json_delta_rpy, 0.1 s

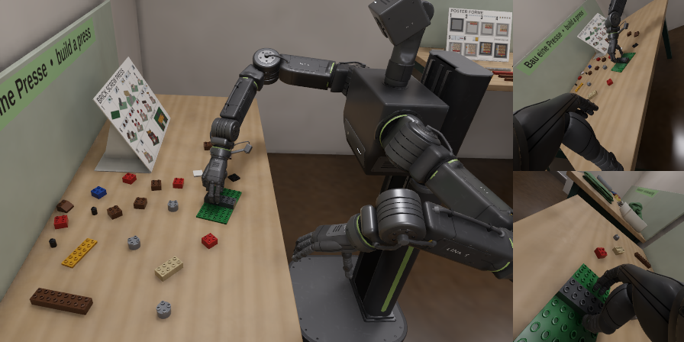R 520 25 39, -1 -1 -100, 32 95 -1, 41, tips 13 12 104, 20 65 105, 6 66 105, -9 34 50, -18 33 46. L 311 441 203, 0 0 -100, -82 57 0, 81, tips 13 10 103, 18 -89 104, 3 -90 105, -11 -90 102, -24 -88 86. Base. Camera 520 915 737, -10 -82 -56, -99 7 8

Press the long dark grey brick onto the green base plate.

{"right": {"position": {"x": 1.6, "y": -0.7, "z": 0.3}, "middle": {"middle_x": -1.2, "middle_y": -0.1, "middle_z": 0.3}, "ring": {"ring_x": 1.1, "ring_y": -1.1, "ring_z": 1.5}, "little": {"little_x": 0.3, "little_y": -0.7, "little_z": 1.0}}}
